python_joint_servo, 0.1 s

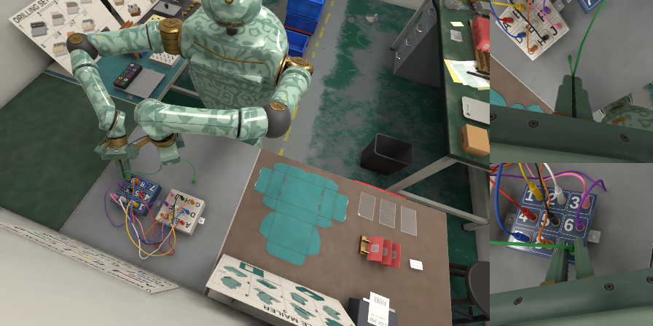R joints 105 56 -109 111 -133 51 -150, 587 -225 79, 56 26 -79, 43 -90 1, 11. L joints 119 4 -92 72 -112 117 -21, 519 -20 238, -1 0 -100, -77 -64 0, 2. Torso joints 259. Base. Camera 761 269 875, -44 -11 -89, -36 93 6
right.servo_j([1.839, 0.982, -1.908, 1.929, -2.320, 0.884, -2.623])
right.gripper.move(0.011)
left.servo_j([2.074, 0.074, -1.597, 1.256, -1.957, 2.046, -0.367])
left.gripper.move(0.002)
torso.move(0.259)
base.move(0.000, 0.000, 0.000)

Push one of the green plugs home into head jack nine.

right.servo_j([1.830, 0.979, -1.908, 1.923, -2.321, 0.876, -2.620])
right.gripper.move(0.000)
left.servo_j([2.074, 0.073, -1.598, 1.254, -1.957, 2.046, -0.369])
left.gripper.move(0.000)
